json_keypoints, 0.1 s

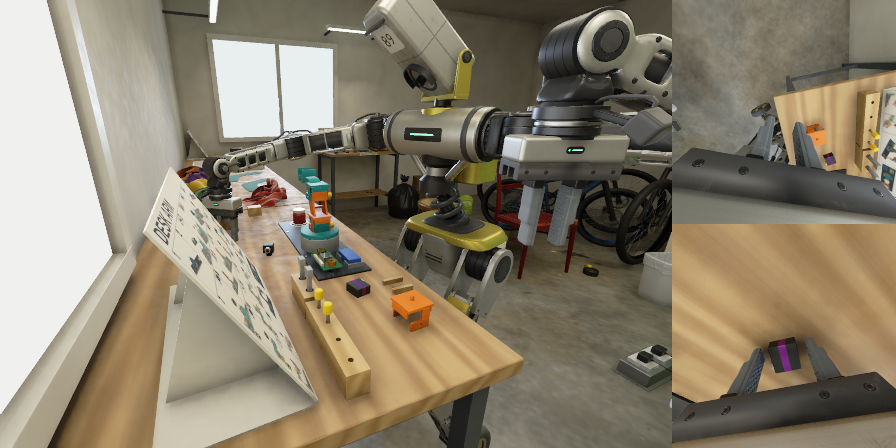R 532 -369 19, 1 0 -100, 63 -78 0, 58. L 329 391 214, -1 0 -100, 79 -61 0, 26. Base. Camera 750 544 352, -54 -78 -32, -82 57 -1
{"right": {"points": [530.6, -369.1, 139.4, 507.4, -338.7, 19.3, 555.9, -399.2, 19.6]}, "left": {"points": [330.0, 391.2, 333.6, 347.4, 376.6, 213.5, 310.7, 405.0, 213.7]}, "base": [0.0, 0.0, 0.000]}

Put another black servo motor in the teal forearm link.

{"right": {"points": [530.5, -369.2, 139.7, 519.8, -354.3, 19.6, 543.3, -383.6, 19.8]}, "base": [-0.1, 0.0, 0.000]}
